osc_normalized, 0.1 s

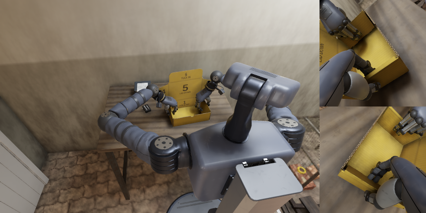R 524 -109 46, 0 -25 -97, -5 97 -25, 24, tips 16 31 123, 23 69 125, 6 70 124, -10 41 61, -21 40 55. L 513 110 44, 1 0 -100, -3 100 0, 3, tips 16 -35 124, 22 -53 125, 6 -53 124, -10 -43 56, -22 -41 51. Base. Camera -278 274 873, 72 -9 -69, -16 -99 -4

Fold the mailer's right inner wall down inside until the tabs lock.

[0.000, 0.000, 0.000, 0.009, 0.000, 0.000, 0.84, -0.002, 0.009, -0.003, -0.002, -0.011, -0.003, 0.000, 0.000, 0.000, 0.000, 0.000, 0.000, 0.000, 0.000, 0.000, 0.000, 0.000, 0.000, 0.000, 0.000, 0.000, 1.00, 0.000, 0.000, 0.000, 0.000, 0.000, 0.000, 0.000, 0.000, 0.000, 0.000, 0.000, 0.000, 0.000, 0.000, 0.000, 0.000, 0.000, 0.000]
